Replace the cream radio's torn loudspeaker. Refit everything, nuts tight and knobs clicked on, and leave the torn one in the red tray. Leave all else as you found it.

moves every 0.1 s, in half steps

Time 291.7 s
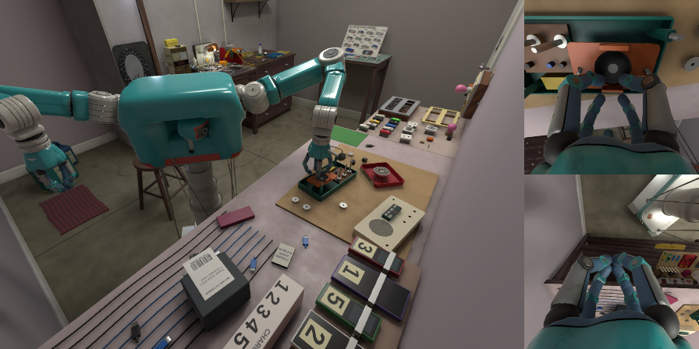C538 R357607377500600500599500516005t500491624i509500624m500509623r491500623e294555413 L545636429500600500492500400032t500523623i523500621m500477623r478500623e562560495

L501498502
Li510500503
L501492502
L501484502i506500503
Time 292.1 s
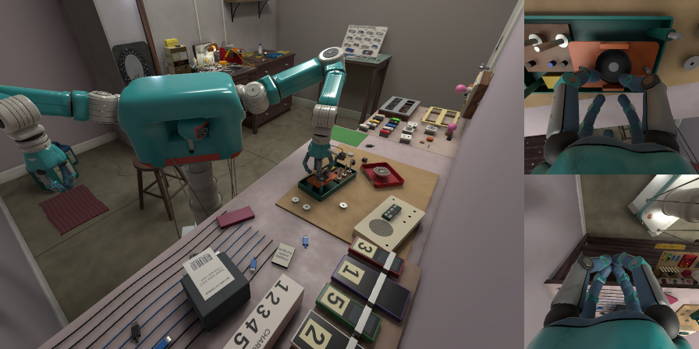C538 R357607377500600500599500516005t500491624i509500624m500509623r491500623e294555413 L545635429500600500493500400033t500523623i531500624m500477623r477500623e562560496

L500468500i502500502
L499454498i493500499
L494450492i491500498
L483454480
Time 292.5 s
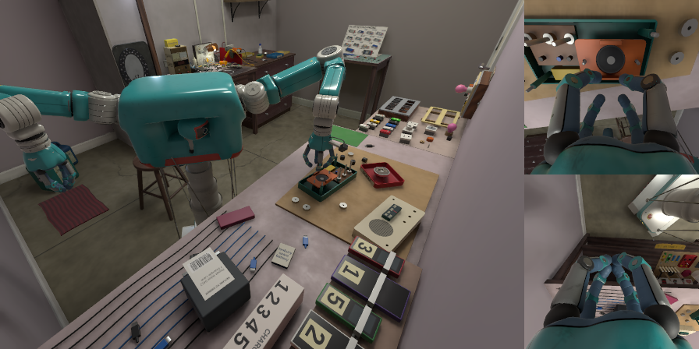C538 R357607377500600500599500516005t500491624i509500624m500509623r491500623e294555413 L544626427500600499493499400033t500523623i526500624m500477623r477500623e561558497

L464470458500502500500
L451486440
L443498430500502500500e515532407
L441508429e506530400
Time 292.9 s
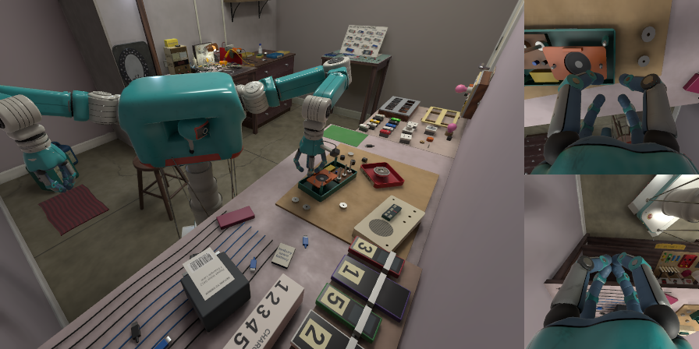C538 R357607377500600500599500516005t500491624i509500624m500509623r491500623e294555413 L534624414500600500491500400033t500523623i524500623m500477623r477500623e564564482

L446526436e501534407
L454548447e500544421
L469554462e497540443
L479548477498502501500e498530465
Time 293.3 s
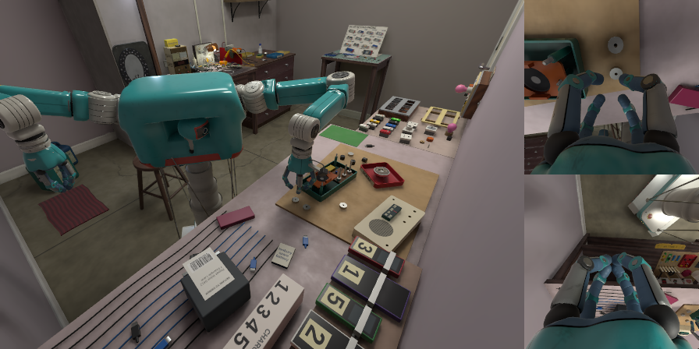C538 R357607377500600500599500516005t500491624i509500624m500509623r491500623e294555413 L525634403500600500491500400033t500523623i524500623m500477623r477500623e564572465

L489530492e499518485
L497514499e500508496
L498504501500500500500e498498496
L500498500e499498498
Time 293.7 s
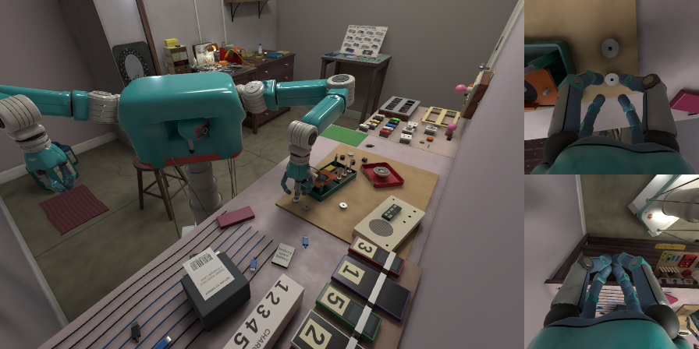C538 R357607377500600500599500516005t500491624i509500624m500509623r491500623e294555413 L524638403500600500490500400033t500523623i524500623m500477623r477500623e564574463

hold
hold
hold
hold
L499506503
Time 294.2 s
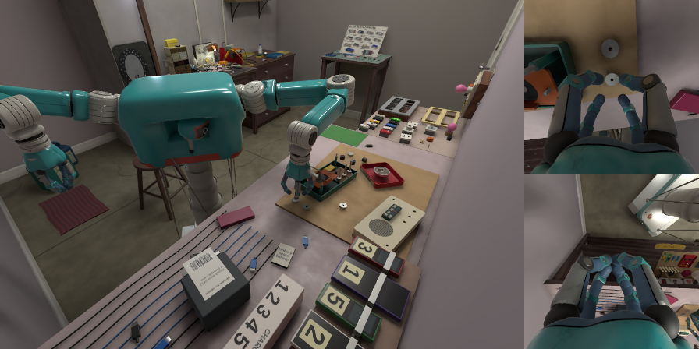C538 R357607377500600500599500516005t500491624i509500624m500509623r491500623e294555413 L524638403500600499490499400033t500523623i524500623m500477623r477500623e564574463

L497518504
L496528502502500499500
L496534502
L499528503
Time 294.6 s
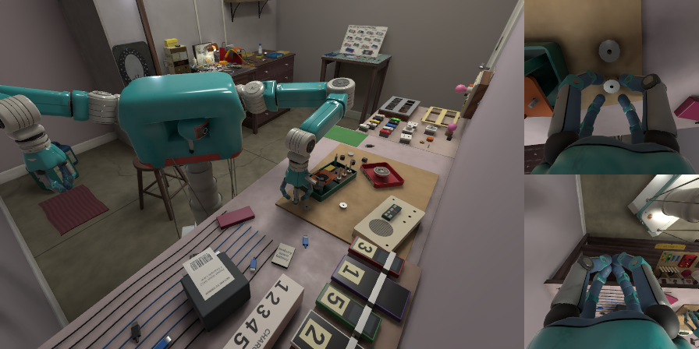C538 R357607377500600500599500516005t500491624i509500624m500509623r491500623e294555413 L524645403500600501490501400033t500523623i524500623m500477623r477500623e564577461

L499516503
L501506502
hold
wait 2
Lt500495500i492500500m500505500r507500500
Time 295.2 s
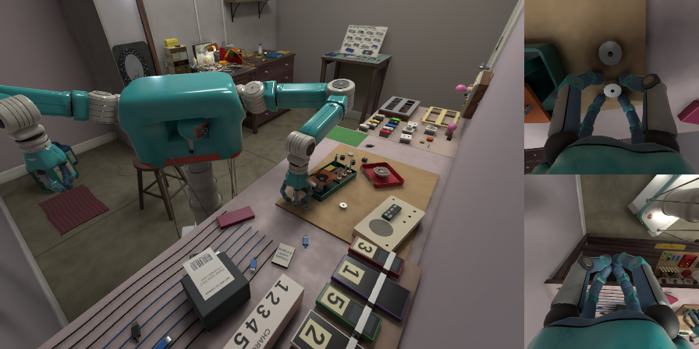C538 R357607377500600500599500516005t500491624i509500624m500509623r491500623e294555413 L524646403500600500490500400033t500523623i524500623m500477623r477500623e564578461

Li490500500r509500500
Lt500495500i495500500m500505500r504500500
Lt500495500i495500500m500506500r505500500
Lt500499500i499500500m500504500r501500500
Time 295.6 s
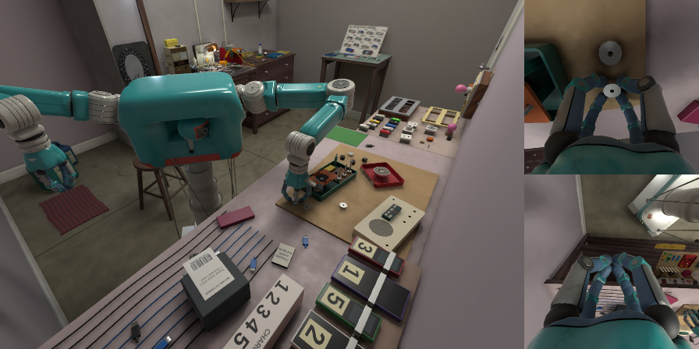C538 R357607377500600500599500516005t500491624i509500624m500509623r491500623e294555413 L524646403500600500490500400022t500518623i517500624m500482623r483500623e564578461

Lt500496497i491500496m500507496r509500496
L498498501t500491494i483500491m500513492r516500491
Lt500487493i479500488m500517490r520500489
L498492501
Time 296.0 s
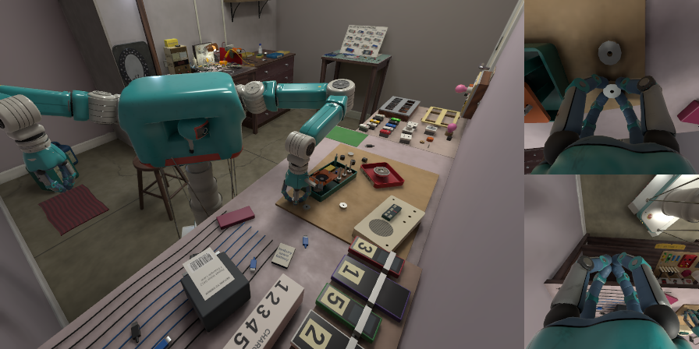C538 R357607377500600500599500516005t500491624i509500624m500509623r491500623e294555413 L524646403500600500490500400018t500517622i516500623m500485622r484500622e564578461

L501484502m500515492
L501470502
L501454502
L507438505500498500500
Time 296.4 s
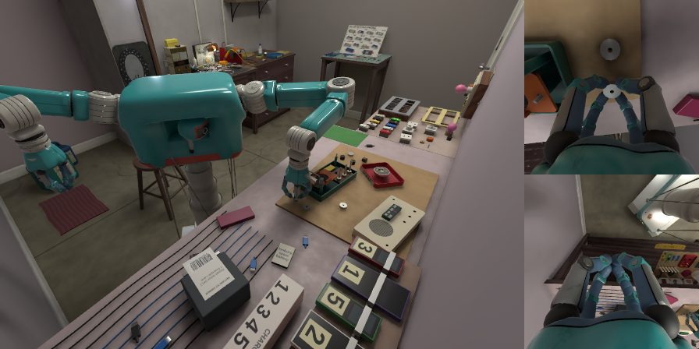C538 R357607377500600500599500516005t500491624i509500624m500509623r491500623e294555413 L524641403500600500490500400017t500516622i515500623m500485622r485500622e564576462

L518428513500496500500
L532430526500492500500
L549438538500486500500
L559458544500482500500
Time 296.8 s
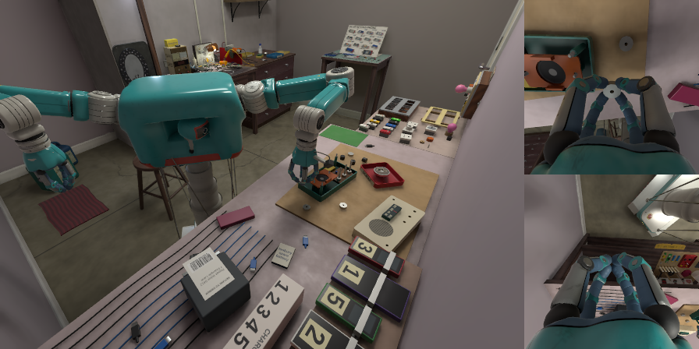C538 R357607377500600500599500516005t500491624i509500624m500509623r491500623e294555413 L531627408500600500497500400017t500516622i515500623m500485622r485500622e565568472

L561480547500482500500
L550498539500486500500
L530502523500490500500
L513502511
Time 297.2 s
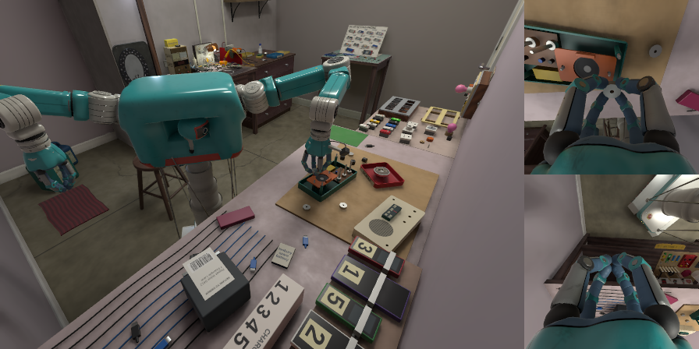C538 R357607377500600500599500516005t500491624i509500624m500509623r491500623e294555413 L541625416500600500507500400017t500516622i515500623m500485622r485500622e564564484

L505500504
L501500502
hold
hold
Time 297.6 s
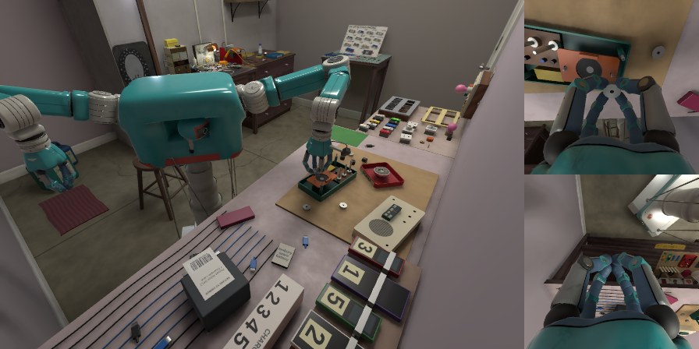C538 R357607377500600500599500516005t500491624i509500624m500509623r491500623e294555413 L542625416500600500508500400017t500516622i515500623m500485622r485500622e564564485

hold
L500510500
L500524500
L501532502
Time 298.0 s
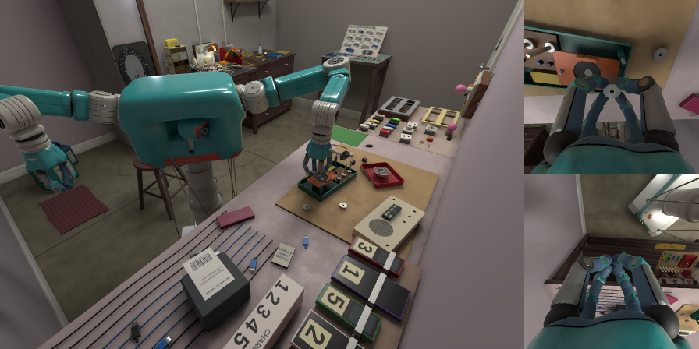C538 R357607377500600500599500516005t500491624i509500624m500509623r491500623e294555413 L542629416500600500508500400017t500516622i515500623m500485622r485500622e564564484

L499528503i480501488m500514493r519501489
L499518503
L498510501
L500508500
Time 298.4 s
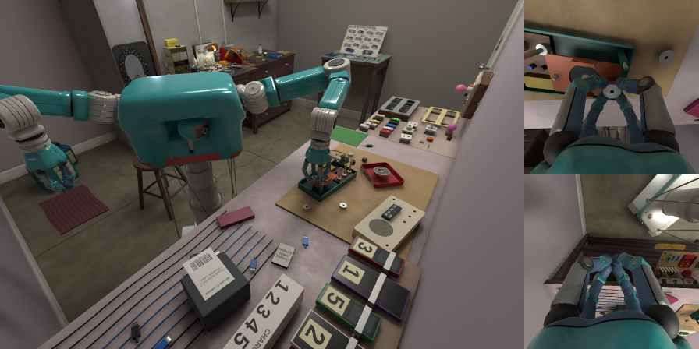C538 R357607377500600500599500516005t500491624i509500624m500509623r491500623e294555413 L542633416500600500508500400018t500516622i515500623m500485622r485500622e565566483

L500508500
L501504502
hold
hold
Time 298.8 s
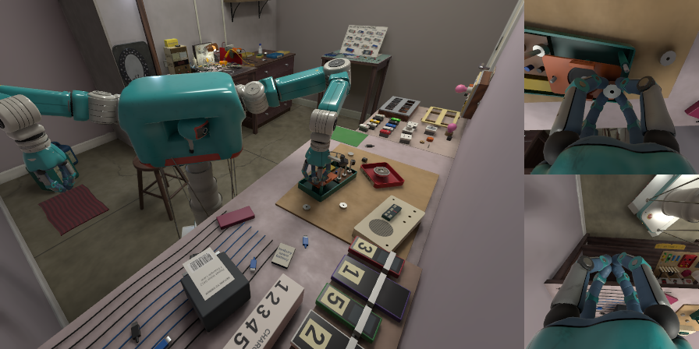C538 R357607377500600500599500516005t500491624i509500624m500509623r491500623e294555413 L542634416500600500508500400017t500516622i515500622m500485622r484500622e565566483

L500504500499536498500
L500508500499574498500
L501504502500588500500
L501500502500582500500
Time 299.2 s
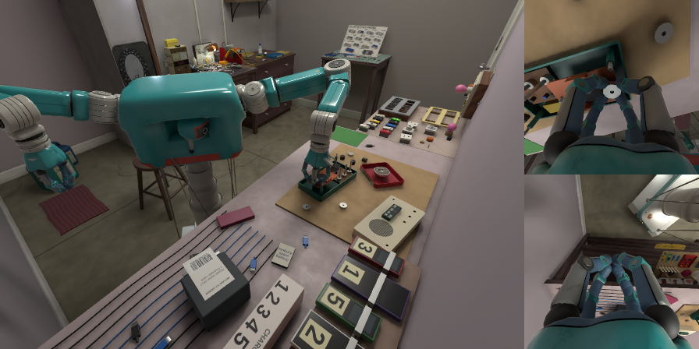C538 R357607377500600500599500516005t500491624i509500624m500509623r491500623e294555413 L542635416500600500459500409017t500516622i515500622m500485622r484500622e565567483

L501500502500552500500
L499500503500520500500
hold
hold
L500500500500498500500t500494497i490501495m500507497r510501495
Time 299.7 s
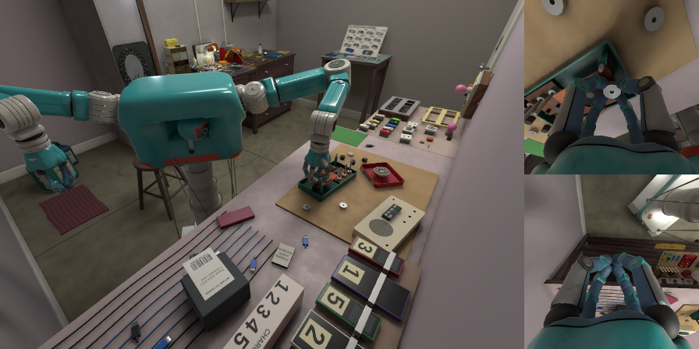C538 R357607377500600500599500516005t500491624i509500624m500509623r491500623e294555413 L542635416500600500444500417017t500516622i515500622m500485622r485500622e565567483

L500498500500496500500t500501500i499500500m500501500r501500500
L500496500500492500500t500502500i501500500m500499500r499500500
L500494500500484500500t500503500i502500500m500497500r498500500
L500490500500462500500t500503500i503500500m500496500r497500500
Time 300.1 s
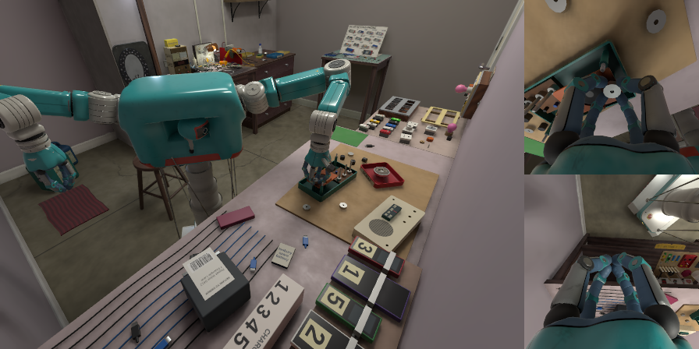C538 R357607377500600500599500516005t500491624i509500624m500509623r491500623e294555413 L542635416500600500449500414022t500519622i517500623m500483622r482500623e565567483

L498484501500440500500i503500500
L499478503500430500500t500501500r498500500
L501478502500432500500t500501500i503500500m500498500r497500500
L500486500500458500500i503500500m500497500r497500500
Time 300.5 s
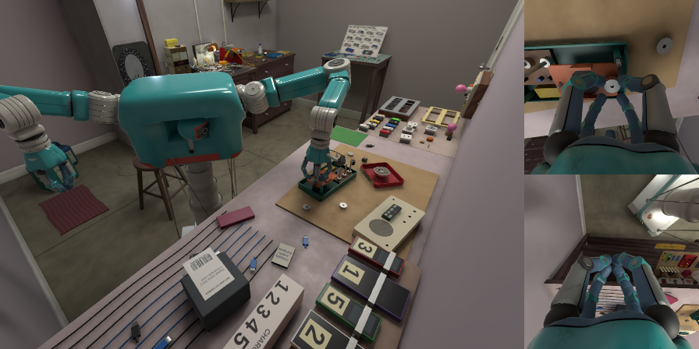C538 R357607377500600500599500516005t500491624i509500624m500509623r491500623e294555413 L542632416501600500494500400027t500521622i520500623m500480622r480500623e565566483

Lt500502501
L498498501500498500500i502500500m500498501
Lr499500500
hold
Lt500496500i496500500m500504500r504500500
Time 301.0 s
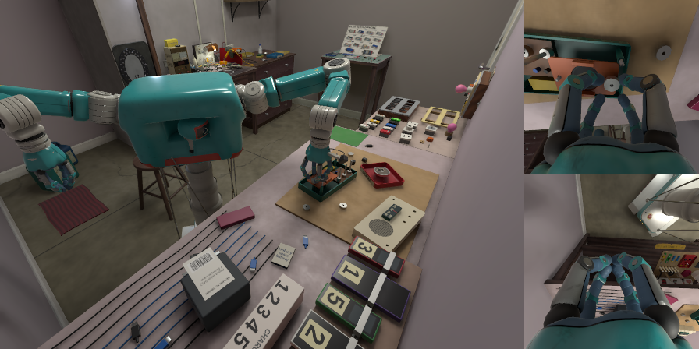C538 R357607377500600500599500516005t500491624i509500624m500509623r491500623e294555413 L541631416501600500501500400032t500523623i523500623m500477623r477500623e565566483

L501496502500498500500t500488500i488500500m500512500r511500500
L501496502500496500500t500488500m500513500r512500500
L500496500500496500500t500495499i495500499m500505499r505500499
L498498501500496500500t500491495i486500493m500515492r514500493
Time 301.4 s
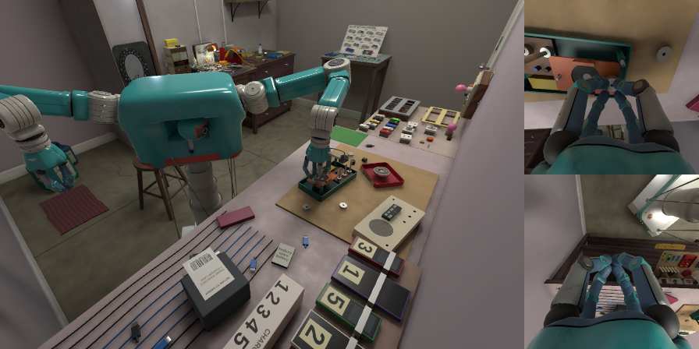C538 R357607377500600500599500516005t500491624i509500624m500509623r491500623e294555413 L542631416501600500503500400011t500512623i513500623m500487624r487500623e565566483

L498498501500496500500t500498500i497500500m500503500r503500500
L501498502500496500500t500493496i489500494m500512494r511500494
L501498502500496500500t500490494i486500491m500515490r514500491
L501498502500494500500t500501502i501500502m500498502r499500502
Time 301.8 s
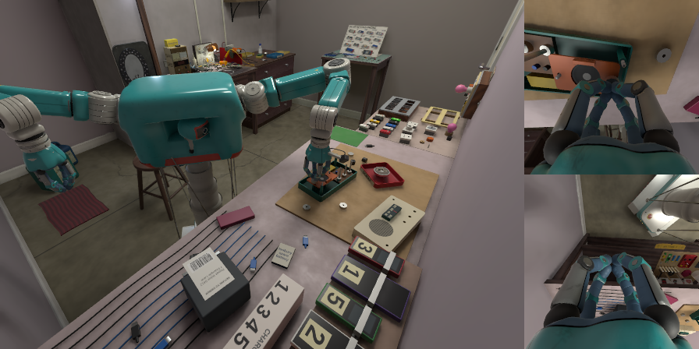C538 R357607377500600500599500516005t500491624i509500624m500509623r491500623e294555413 L542631416501600500506500400000t500507620i507500620m500494620r493500620e565566483

Lt500502501i501500501m500500501r499500501
L498498501500496500500t500501501i499500500m500501500r501500500
L498498501500496500500t500500501i500500501m500499501r500500501
L500500500500496500500t500492496i488500494m500512493r512500494
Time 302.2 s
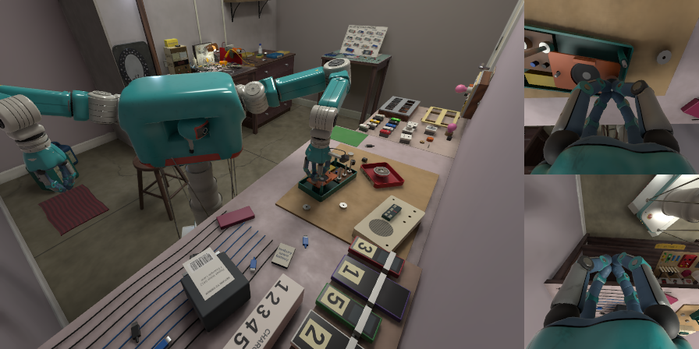C538 R357607377500600500599500516005t500491624i509500624m500509623r491500623e294555413 L541631416501600500510500400003t500509622i509500622m500492622r491500622e565566483

L501508502t500484489i477500484m500523483r523500484
L499516503500506500500t500501501i501500501m500498501r499500501
L498512501500548500500i503500502r497500502e500494500
L500506500500592500500
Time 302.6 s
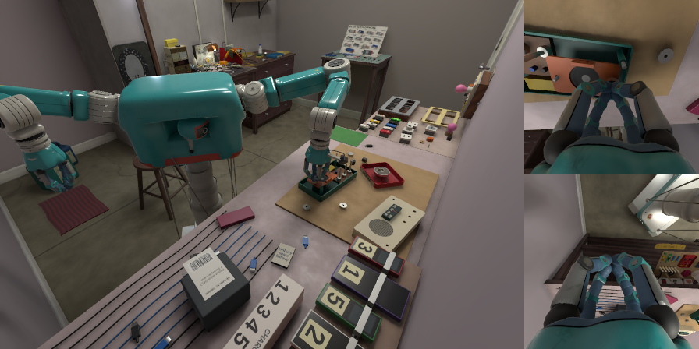C538 R357607378500600500599500516005t500491624i509500624m500509623r491500623e294555413 L542633416501600500497500400001t500507622i507500622m500493622r493500622e565566483

L500508500500614500500
L501510502500618500500t500502501
L501510502500618500500
L501510502502618499500t500503501
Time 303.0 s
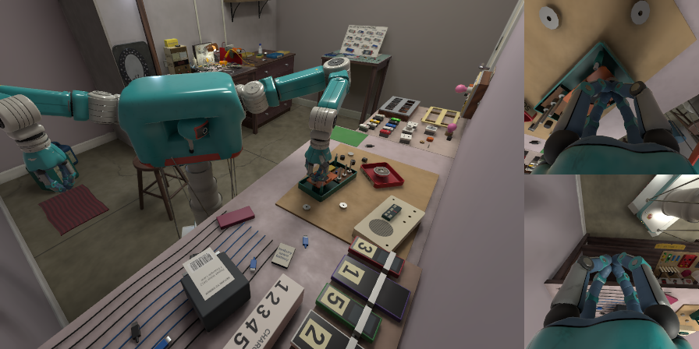C538 R357607378500600500599500516005t500491624i509500624m500509623r491500623e294555413 L541633416501600499423500436002t500507622i508500622m500492622r492500622e565565483

L501510502502618499500r498500501
L501510502500618500500t500503502m500498502
L501510502500618500500t500503502m500497502
L501510502502620499500t500504502
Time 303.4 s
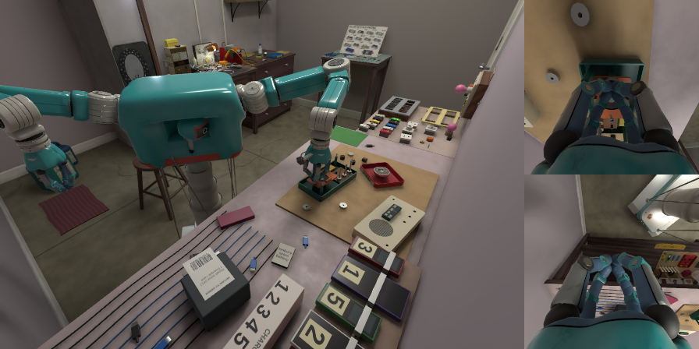C538 R357607378500600500599500516005t500491624i509500624m500509623r491500623e294555413 L541633416501600499401501517002t500508622i508500622m500492622r492500622e565566483

L501510502502620499500r499500501
L501510502502618499500t500504502m500496502
L501510502500618500500
L501510502500618500500t500505502i502500501
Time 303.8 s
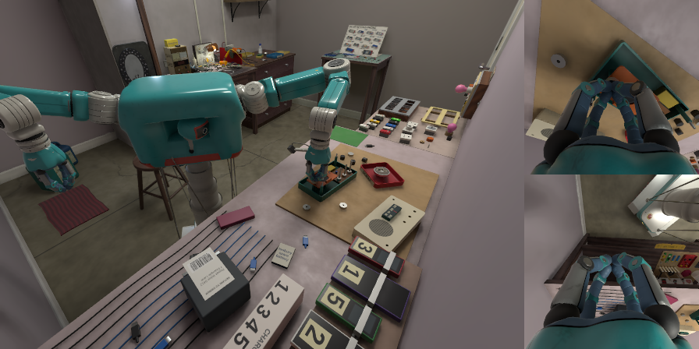C538 R357607378500600500599500516005t500491624i509500624m500509623r491500623e294555413 L541633416501600499450501586002t500508622i508500622m500492623r492500622e565566483

L501510502500620500500m500495502
L501508502502612499500t500505503r498500501e500500496
L501498502502570499500e499494498
L501490502500518500500t500505503
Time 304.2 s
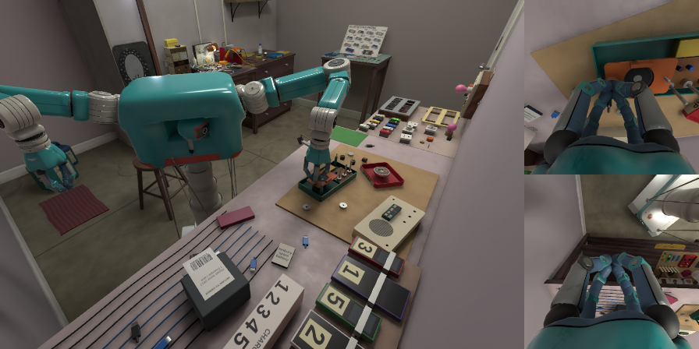C538 R357607377500600500599500516005t500491624i509500624m500509623r491500623e294555413 L541632416500600500520500598006t500509623i509500623m500490623r491500623e565566483

L501490502500456500500m500498501
L499492503500406500500t500499500m500502500r501500500
L498496501501384502500t500497498i499500500m500503499
L500498500501380502500
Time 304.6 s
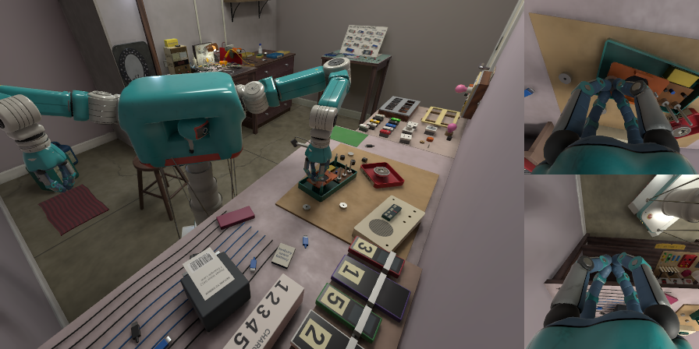C538 R357607377500600500599500516005t500491624i509500624m500509623r491500623e294555413 L541631416501600500476500597010t500512625i510500623m500489624r490500623e565565483

L500498500500378500500t500498499
L501496502500378500500
L499496503500378500500
L501498502500378500500
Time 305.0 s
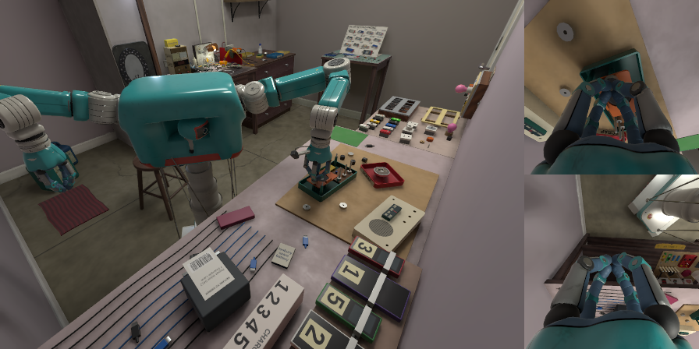C538 R357607377500600500599500516005t500491624i509500624m500509623r491500623e294555413 L542631416500600500405500531005t500510624i509500623m500490623r491500623e565566483

L500498500500380500500
L500498500500380500500
L499498503500378500500
L499498503498378501500
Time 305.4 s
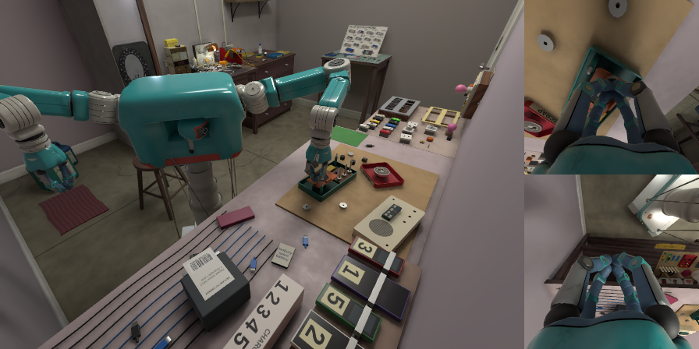C538 R357607377500600500599500516005t500491624i509500624m500509623r491500623e294555413 L542631416501600500417501445005t500510624i509500623m500490623r491500623e565566483

L498496501498378501500e498494501
L500498500501378502500
L500498500501380502500
L501498502500380500500
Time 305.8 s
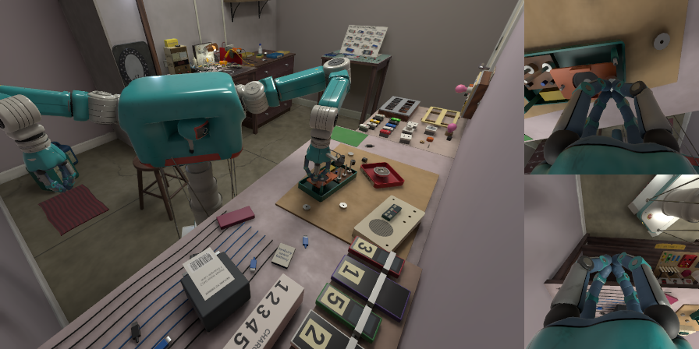C538 R357607377500600500599500516005t500491624i509500624m500509623r491500623e294555413 L542631416500600500491500400005t500510624i509500623m500490623r491500623e565565483

L499496503500378500500
L499498503500378500500
L500498500500378500500
L500498500500378500500
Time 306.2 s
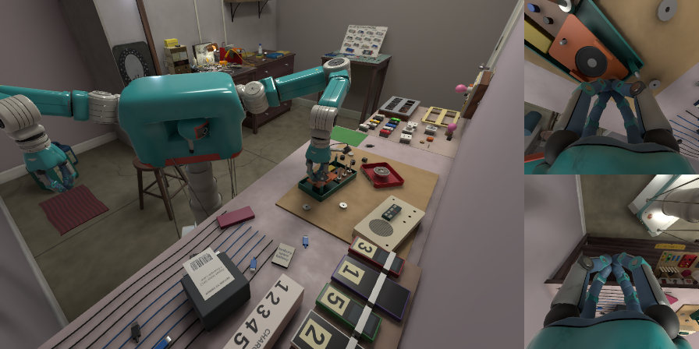C538 R357607377500600500599500516005t500491624i509500624m500509623r491500623e294555413 L542631416501600500573499431005t500510624i509500623m500490623r491500623e565566483

L500498500501378502500
L499498503501380502500
L499498503500380500500e497492499
L501498502500378500500
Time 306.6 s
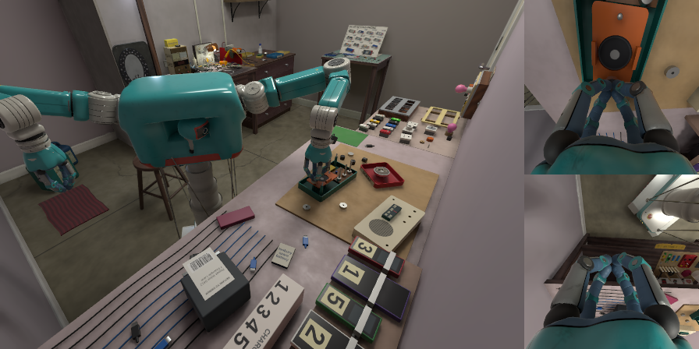C538 R357607377500600500599500516005t500491624i509500624m500509623r491500623e294555413 L542631416500600500599500514005t500510624i509500623m500490623r491500623e565565483

L500496500500378500500
L501498502501386502500
L500498500500430500500
L498496501500474500500
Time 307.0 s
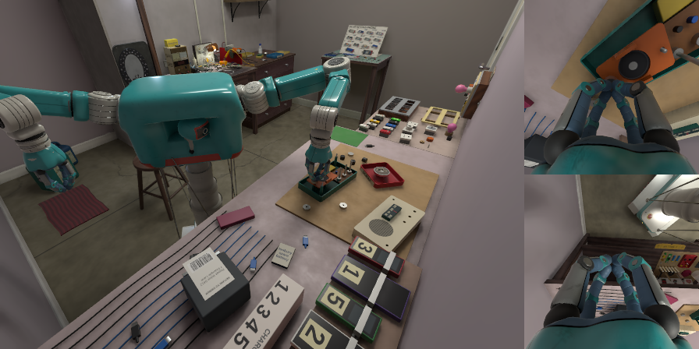C538 R357607377500600500599500516005t500491624i509500624m500509623r491500623e294555413 L542631416500600500563500578005t500510624i509500623m500490623r491500623e565565483

hold
hold
L500510500
L500518500500508500500
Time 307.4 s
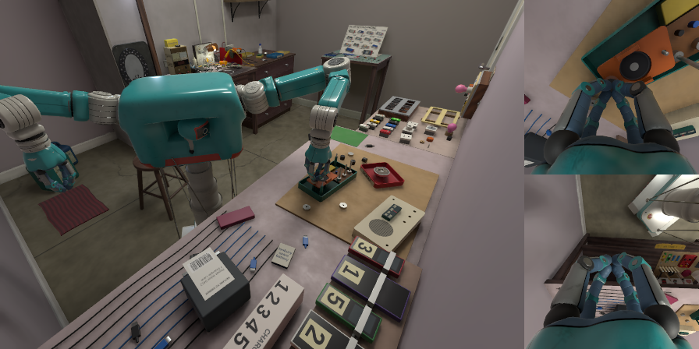C538 R357607377500600500599500516005t500491624i509500624m500509623r491500623e294555413 L541631416500600500561500579005t500510624i509500623m500490623r491500623e565565483

L501514502500550500500
L501512502500596500500
L501512502500618500500i501500500
L501512502500622500500
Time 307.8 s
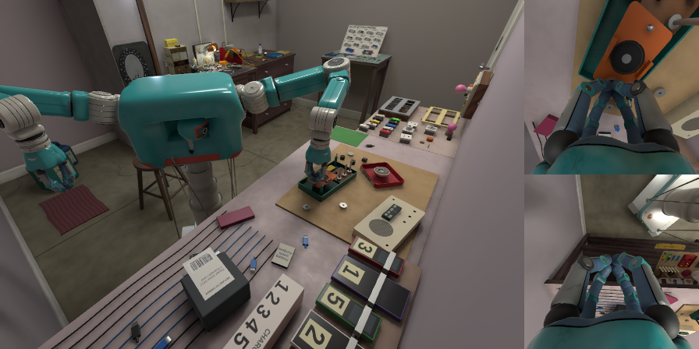C538 R357607378500600500599500516005t500491624i509500624m500509623r491500623e294555413 L541632416500600500594500533005t500509623i509500623m500491623r491500623e565565483

L501512502500622500500
L501512502500624500500
L501512502502624499500r499500500
L501512502502622499500
